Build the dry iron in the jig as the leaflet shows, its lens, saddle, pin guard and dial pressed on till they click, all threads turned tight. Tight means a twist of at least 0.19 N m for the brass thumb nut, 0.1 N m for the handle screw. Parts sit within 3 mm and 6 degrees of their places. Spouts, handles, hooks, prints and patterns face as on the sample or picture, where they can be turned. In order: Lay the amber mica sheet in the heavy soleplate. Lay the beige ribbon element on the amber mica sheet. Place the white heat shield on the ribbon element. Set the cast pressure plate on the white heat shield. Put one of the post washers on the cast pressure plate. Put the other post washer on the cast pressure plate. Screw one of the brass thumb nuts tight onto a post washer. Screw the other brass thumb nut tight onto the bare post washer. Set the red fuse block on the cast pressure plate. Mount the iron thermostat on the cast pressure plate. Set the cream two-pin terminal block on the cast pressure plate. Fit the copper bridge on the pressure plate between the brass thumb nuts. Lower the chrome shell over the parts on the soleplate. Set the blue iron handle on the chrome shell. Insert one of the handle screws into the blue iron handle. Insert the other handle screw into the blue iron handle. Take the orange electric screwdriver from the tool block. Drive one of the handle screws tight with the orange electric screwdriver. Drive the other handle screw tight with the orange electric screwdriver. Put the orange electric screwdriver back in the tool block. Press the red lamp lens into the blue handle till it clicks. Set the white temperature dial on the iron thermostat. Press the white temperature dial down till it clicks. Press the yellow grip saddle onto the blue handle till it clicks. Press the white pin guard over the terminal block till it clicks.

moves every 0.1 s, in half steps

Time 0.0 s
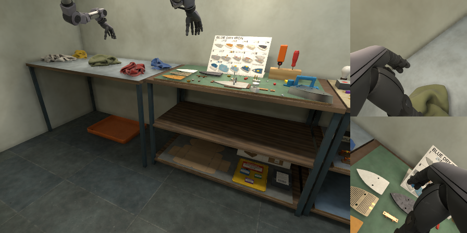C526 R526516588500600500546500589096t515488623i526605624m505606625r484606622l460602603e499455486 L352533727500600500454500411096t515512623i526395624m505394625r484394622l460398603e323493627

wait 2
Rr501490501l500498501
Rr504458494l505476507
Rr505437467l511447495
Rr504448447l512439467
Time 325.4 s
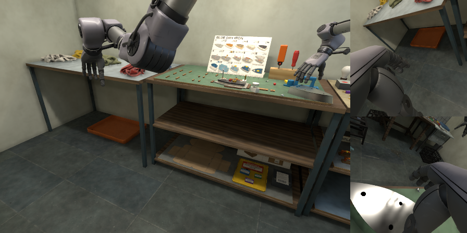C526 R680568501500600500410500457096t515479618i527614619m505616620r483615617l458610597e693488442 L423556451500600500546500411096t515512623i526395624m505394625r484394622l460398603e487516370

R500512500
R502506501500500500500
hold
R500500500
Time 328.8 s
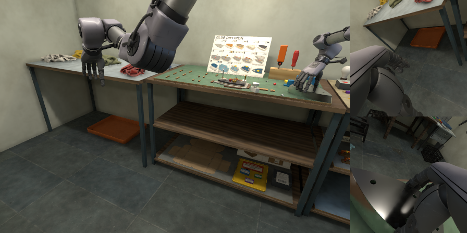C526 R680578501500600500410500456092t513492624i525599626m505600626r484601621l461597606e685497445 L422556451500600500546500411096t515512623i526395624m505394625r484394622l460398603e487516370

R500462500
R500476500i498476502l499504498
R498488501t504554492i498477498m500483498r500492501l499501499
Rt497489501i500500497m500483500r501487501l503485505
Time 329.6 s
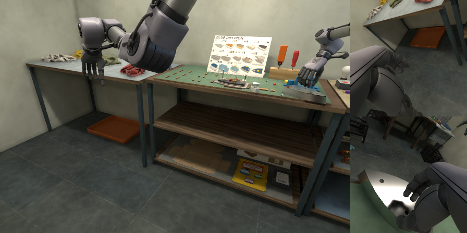C526 R680573502500600500410500456035t515522624i523572626m505573625r487575622l466577609e690493443 L423556451500600500546500411096t515512623i526395624m505394625r484394622l460398603e487516370

Rt500488500i501511500m500511500r499509500l499505500
Rt500491500i501508500m500508500r499508500l499505500
Rl499504500
Ri500502500
hold
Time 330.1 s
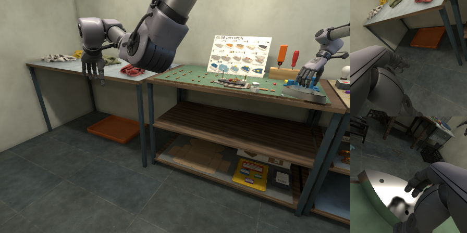C526 R680573502500600500410500456059t515509625i524584626m505584626r486584622l464584609e690493443 L423556451500600500546500411096t515512623i526395624m505394625r484394622l460398603e487516370

B506504500
B517513500
B529522501
B534525501
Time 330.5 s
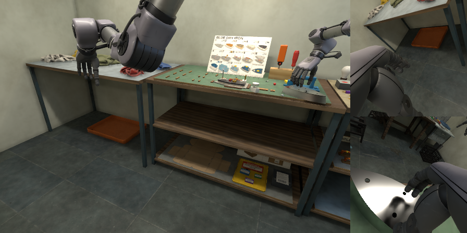C526 R671573506500600500410500456060t515509625i524584626m505584626r486584622l464584609e683493447 L413556455500600500547500411096t515512623i526395624m505394625r484394622l460398603e480516373

B531523501
B519514500
hold
hold
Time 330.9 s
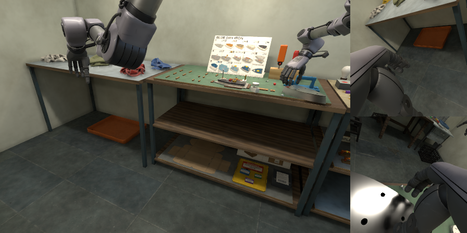C526 R663573510500600500410500456060t515509625i524584626m505584626r486585622l464584609e672493452 L405556459500600500547500411096t515512623i526395624m505394625r484394622l460398603e470516378

hold
hold
hold
hold
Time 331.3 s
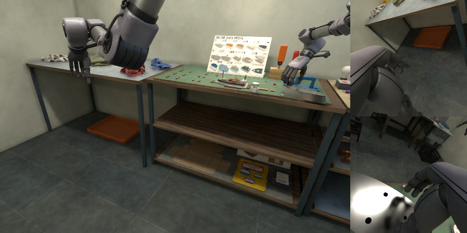C526 R664573510500600500410500456060t515509625i524584626m505584626r486585622l464584609e673493451 L406556459500600500547500411096t515512623i526395624m505394625r484394622l460398603e470516378

hold
R514494487507502504500t500497500i500503500m500504500r500503500l499503500
R528490475515502506500t500493500i501507500m500507500r499507500l499506499
R539486466519504508500t500490500i501510500m500510500r499510500l498507498
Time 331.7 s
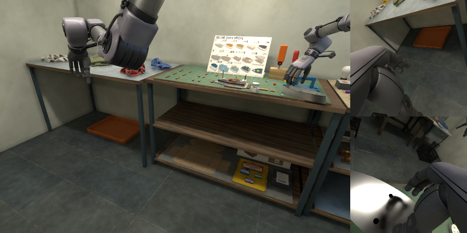C526 R667572507498600507410501457069t515505625i524589626m505589626r485589622l463589609e679487448 L406556459500600500546500411096t515512623i526395624m505394625r484394622l460398603e470516378

R534486468518504509500t500489500i501511500m500511500r499511500l498509497
R524488476514502508500t500489500i501511500m500511500r499511500l498508497
R515492486509502505500t501489499i501510499m500511500r499510500l498508496
R506496493t501490497i501509497m500511498r499510498l498508495
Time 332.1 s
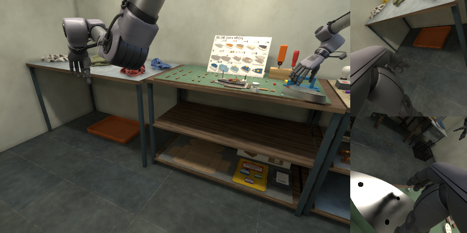C526 R671570503493599515409500459094t515492624i526602626m505601626r484602622l461598605e688473445 L406556459500600500547500411096t515512623i526395624m505394625r484394622l460398603e470516378

R503498497t500490496i501509496m500511497r499510496
Rt500489494i501511494m500511494r499511495l498510494
Rm500507496
hold
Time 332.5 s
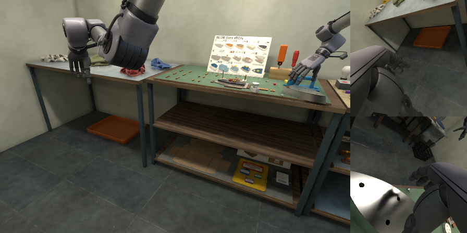C526 R672570502493599516409500459096t515480618i527614619m505615620r483615617l459607600e688472445 L406556459500600500547500411096t515512623i526395624m505394625r484394622l460398603e470516378

Rl499504497
hold
hold
R500520500l500502498
R500538500
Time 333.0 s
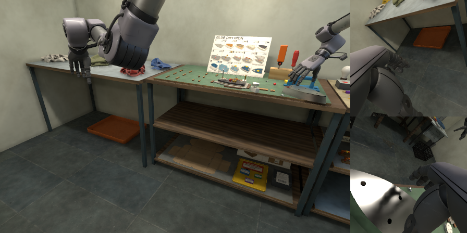C526 R672572502493599516409500459096t515479618i527615619m505615620r483615617l459608599e687474445 L406556459500600500547500411096t515512623i526395624m505394625r484394622l460398603e470516378

R499546498499500502500
R500540500
R502534501
R500530500
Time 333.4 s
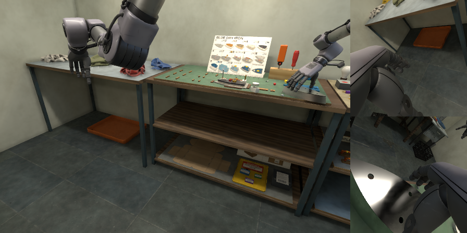C526 R672580502492599515409499459096t515479618i527615619m505615620r483615617l459608599e682486444 L406556459500600500547500411096t515512623i526395624m505394625r484394622l460398603e470516378

R500524500
R500518500
R500510500
hold
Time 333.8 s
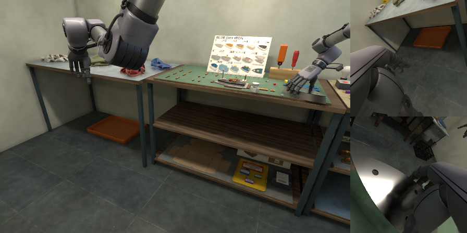C526 R672583502493599515409499459096t515479618i527615619m505615620r483615617l459608599e679490444 L406556459500600500547500411096t515512623i526395624m505394625r484394622l460398603e470516378

hold
Rt500502501i500498501m500499501r500497501l501494504
R500500500t500505503i499495503m500495503r501494503l502491506
Rt500508505i499492505m500492505r501491505
Rt500510505i499490505m500489504r501489504
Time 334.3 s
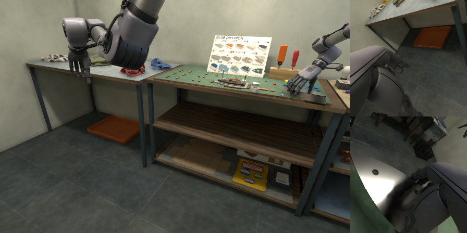C526 R672583502493599515409500459096t515484621i526609623m505609624r484608621l461599605e679490444 L406556459500600500547500411096t515512623i526395624m505394625r484394622l460398603e470516378

Rt500510504i499489504m500490502r501491502
Rt500505501i500496501m500498500r500496500
Rt500514503i500494502m500499501r500498501
Rt500524504i500491503m500496501r500496501
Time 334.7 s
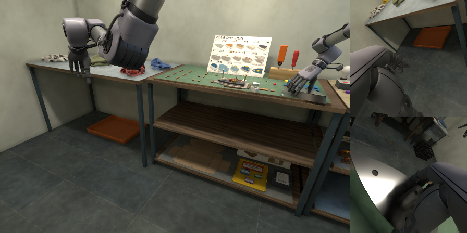C526 R672583502493599516409500459096t515490623i526604625m505605625r484604622l461599605e679490444 L406556459500600500547500411096t515512623i526395624m505394625r484394622l460398603e470516378

Rt500524503i499489503m500494501r500495501
Rt500521502i499488503
Rt501522502i499486503
Rt501521503i500489503
Rt501517503i500491503
Rt501518503
Rt501521503i499487503r500494501
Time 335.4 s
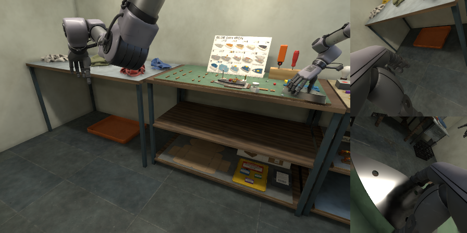C526 R672583502493599515409500459096t514490623i526605624m505604625r484603622l461599605e679490444 L406556459500600500547500411096t515512623i526395624m505394625r484394622l460398603e470516378

Rt502523503i499486503r500495501
R500498500i499488503r500495501
R500494500i500491502r500495501
R500490500
R500488500
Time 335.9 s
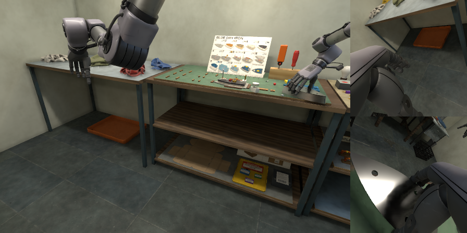C526 R672583502493599515409499459096t516491623i526603625m505604625r484603621l461599605e680489444 L406556459500600500547500411096t515512623i526395624m505394625r484394622l460398603e470516378

R500490500
R500492500
R500494500
hold
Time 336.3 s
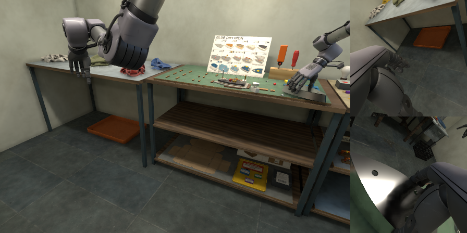C526 R672581502493599516409500459096t516491623i526603625m505604625r484603621l461599605e681487444 L406556459500600500547500411096t515512623i526395624m505394625r484394622l460398603e470516378

hold
R500498500
hold
Rt499522503i500490503m500494501r500494501
R499496502i500490503r500494501
R497486510i500490503r500494501
